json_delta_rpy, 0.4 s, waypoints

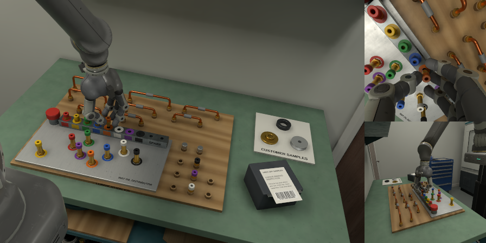R 577 42 92, 8 -6 -100, 82 -57 10, 12, tips 0 -17 176, 30 9 177, 0 18 179, -30 9 177. Base. Camera -120 -318 758, 75 13 -65, 25 -96 9

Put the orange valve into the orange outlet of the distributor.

{"arm": {"position": {"x": -0.6, "y": 0.3, "z": -8.0}, "rotation": {"roll": -0.8, "pitch": -1.2, "yaw": 0.0}, "grip": 0.00, "thumb": {"thumb_x": 0.0, "thumb_y": 3.9, "thumb_z": -1.5}, "index": {"index_x": 0.0, "index_y": 0.8, "index_z": 0.7}, "middle": {"middle_x": 0.0, "middle_y": -5.8, "middle_z": -1.7}, "ring": {"ring_x": 0.0, "ring_y": -0.2, "ring_z": 0.4}}, "base": {"forward": 0.9, "left": 0.0, "turn_left": 0.0}}
